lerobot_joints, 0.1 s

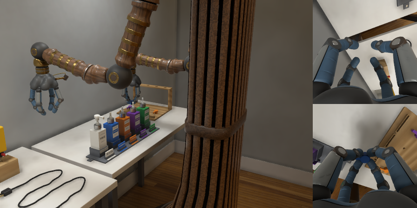R joints -8 -1 6 98 0 -96 107, 538 -225 139, 1 0 -100, -25 -97 0, 22, tips 0 -20 179, 20 0 179, -1 22 178, -21 0 178. L joints 31 13 -22 95 5 -107 17, 614 363 234, 0 -1 -100, -91 -43 0, 50, tips 0 35 178, 34 0 179, 0 -35 179, -35 0 179. Torso joints 643. Base. Camera -549 1271 698, 49 -82 -30, -86 -52 0
{"right_j1.pos": -8.3, "right_j2.pos": -0.6, "right_j3.pos": 6.1, "right_j4.pos": 97.7, "right_j5.pos": -0.2, "right_j6.pos": -96.4, "right_j7.pos": 106.7, "right_grip.pos": 11, "right_thumb_x.pos": 0.0, "right_thumb_y.pos": -19.5, "right_thumb_z.pos": 178.9, "right_index_x.pos": 19.9, "right_index_y.pos": 0.3, "right_index_z.pos": 178.9, "right_middle_x.pos": -0.6, "right_middle_y.pos": 21.7, "right_middle_z.pos": 178.5, "right_ring_x.pos": -21.3, "right_ring_y.pos": 0.3, "right_ring_z.pos": 178.3, "left_j1.pos": 31.1, "left_j2.pos": 13.5, "left_j3.pos": -21.7, "left_j4.pos": 95.0, "left_j5.pos": 5.5, "left_j6.pos": -107.4, "left_j7.pos": 16.9, "left_grip.pos": 26, "left_thumb_x.pos": 0.0, "left_thumb_y.pos": 35.0, "left_thumb_z.pos": 178.5, "left_index_x.pos": 34.5, "left_index_y.pos": 0.0, "left_index_z.pos": 178.6, "left_middle_x.pos": 0.0, "left_middle_y.pos": -34.5, "left_middle_z.pos": 178.7, "left_ring_x.pos": -34.6, "left_ring_y.pos": 0.1, "left_ring_z.pos": 178.6, "t1.pos": 642.7, "forward.pos": 0.0, "left.pos": 0.0, "turn_left.pos": 0.0}

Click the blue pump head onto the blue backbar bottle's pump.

{"right_j1.pos": -12.0, "right_j2.pos": -2.0, "right_j3.pos": 2.3, "right_j4.pos": 101.9, "right_j5.pos": -0.1, "right_j6.pos": -99.8, "right_j7.pos": 103.4, "right_grip.pos": 3, "right_thumb_x.pos": 0.0, "right_thumb_y.pos": -4.1, "right_thumb_z.pos": 170.5, "right_index_x.pos": -2.9, "right_index_y.pos": -1.5, "right_index_z.pos": 166.0, "right_middle_x.pos": 0.3, "right_middle_y.pos": 0.0, "right_middle_z.pos": 166.6, "right_ring_x.pos": -0.6, "right_ring_y.pos": 0.3, "right_ring_z.pos": 167.0, "left_j1.pos": 31.1, "left_j2.pos": 13.4, "left_j3.pos": -21.7, "left_j4.pos": 95.1, "left_j5.pos": 5.5, "left_j6.pos": -107.3, "left_j7.pos": 16.9, "left_grip.pos": 26, "left_thumb_x.pos": 0.0, "left_thumb_y.pos": 34.9, "left_thumb_z.pos": 178.5, "left_index_x.pos": 34.6, "left_index_y.pos": 0.0, "left_index_z.pos": 178.4, "left_middle_x.pos": 0.0, "left_middle_y.pos": -34.7, "left_middle_z.pos": 178.4, "left_ring_x.pos": -34.7, "left_ring_y.pos": 0.0, "left_ring_z.pos": 178.4, "t1.pos": 642.7, "forward.pos": 0.0, "left.pos": -0.1, "turn_left.pos": 0.0}
